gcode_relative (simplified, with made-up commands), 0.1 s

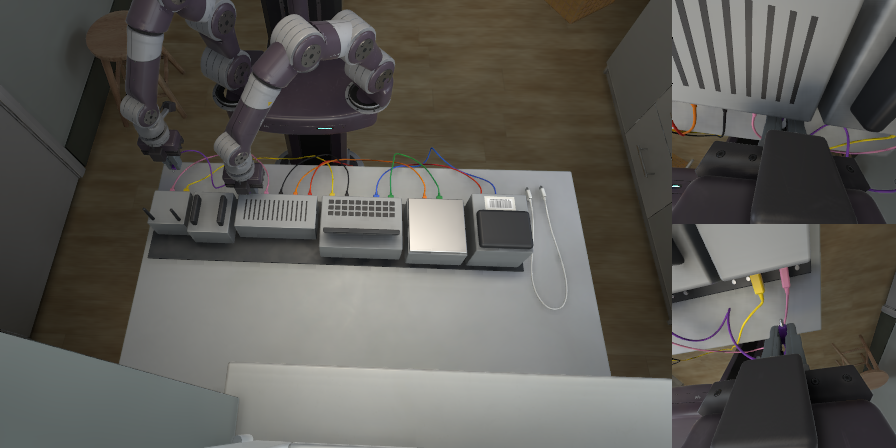R 284 -331 93, 1 0 -100, -1 -100 0, 10. L 341 -123 46, -3 0 -100, 0 -100 0, 10. Base. Camera 914 155 1139, -41 -4 -91, -4 100 -2

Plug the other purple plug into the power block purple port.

T1 G91 G1 X0.7 Y0.1 Z-0.2 A0.0 B0.0 C0.0 S5.6
T2 G91 G1 X-2.8 Y0.0 Z-0.3 A0.0 B0.0 C0.0 S5.6
M100 (base) 0.3 -0.1 0.0
